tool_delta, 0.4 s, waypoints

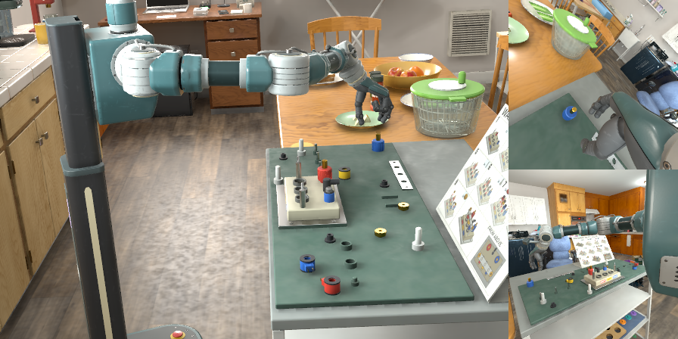R 306 623 1948, -1 100 -1, 94 1 33, 49, tips 15 15 124, 24 78 125, 7 79 125, -10 40 66, -21 40 59. Base. Camera 1548, -2 36 93, 100 5 0

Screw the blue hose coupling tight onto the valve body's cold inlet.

R534541528499501475501t500500500i500500500m500500500r500500500l500500500 B500500500
